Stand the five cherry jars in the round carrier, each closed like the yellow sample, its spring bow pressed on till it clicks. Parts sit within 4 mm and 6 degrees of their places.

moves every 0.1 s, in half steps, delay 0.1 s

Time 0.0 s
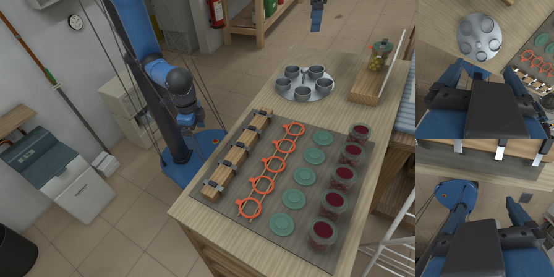C547 R461651392500600500472500404094e424611461 L577607469500600500473500404094e516574514

hold
B501498497
B503493488
B505485477
L500500493 B507478465
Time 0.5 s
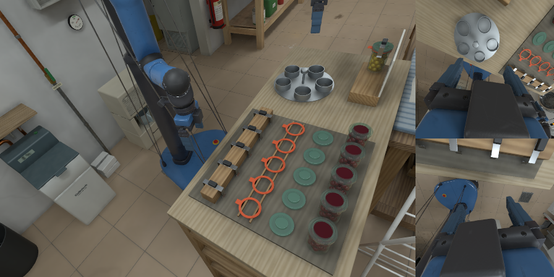C547 R458650390500600499470500405094e423611459 L576607464500600499470499405094e516574512

B510471455
B512465445
B513460438
B513456432
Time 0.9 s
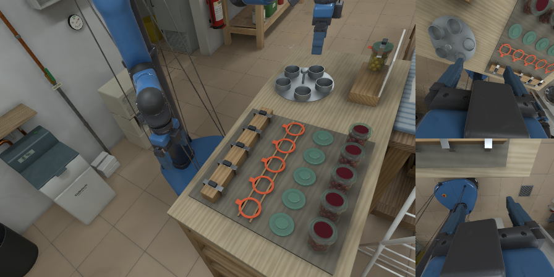C547 R440651371500600500456500410094e416611447 L567607427500600500456500410094e515574486

B514453427
B514452424
B514452423
B514452424
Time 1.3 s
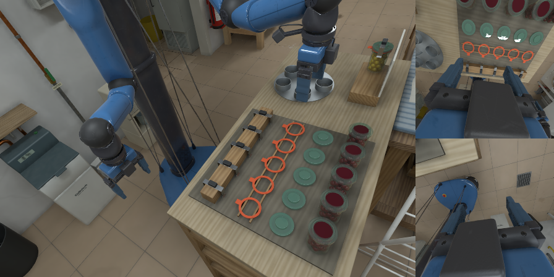C547 R412651351500600500439500420094e402611429 L548607381500600500440500420094e507574446

B514453427
B514457432
B513461438
B511466446
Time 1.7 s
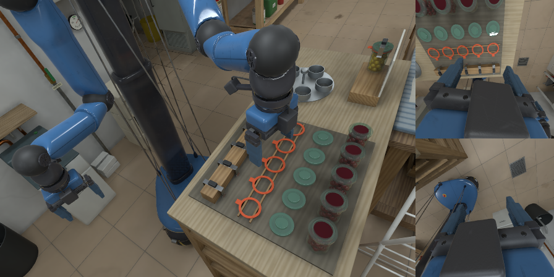C547 R371651335500600500422500438094e383611414 L510607330500600500422500438094e489574407

B509472456
B507479466
B505486477
B503494489
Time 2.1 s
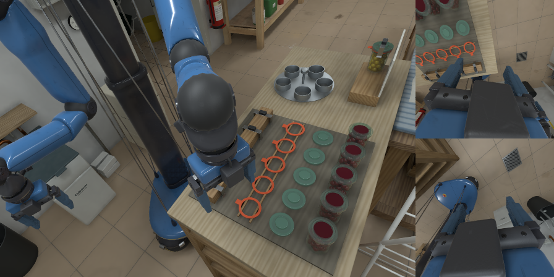C547 R349651331501600500415500448094e370611407 L486607309500600500415500448094e474574385

hold
hold
hold
hold
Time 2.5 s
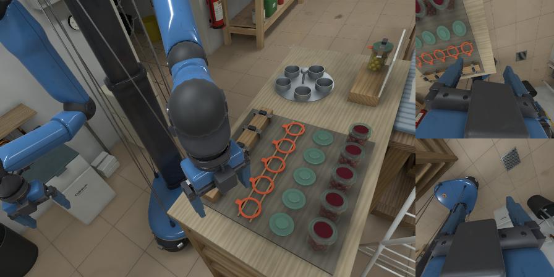C547 R349651331500600500414500449094e368611406 L486607308500600500414500449094e472574383

hold
hold
E512498
E539495
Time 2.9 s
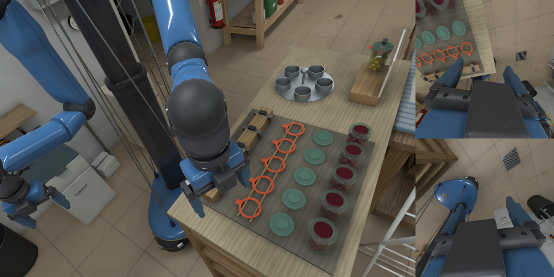C547 R348651331500600500414500449094e368611406 L485607308500600500414500449094e472574383

E572490
E598487
E607485
E596487
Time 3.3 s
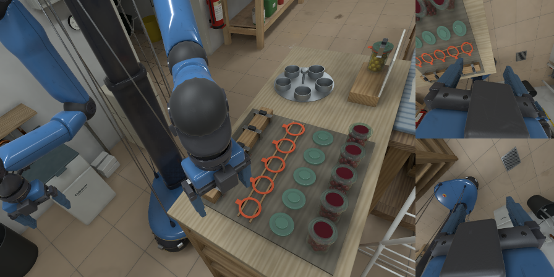C547 R349651331500600500414500449094e368611406 L486607308500600500414500449094e472574383

E567491
hold
hold
hold
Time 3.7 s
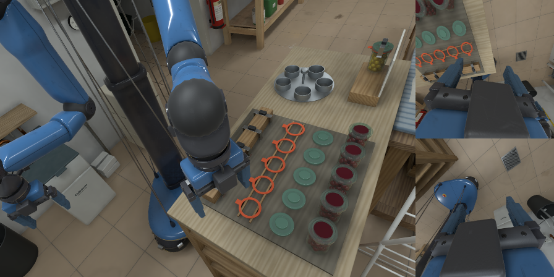C547 R348651331500600500414500449094e368611406 L485607308500600500414500449094e472574383

hold
hold
hold
R513498505 L510492502486498497500
R531496509 L524486508475496494500
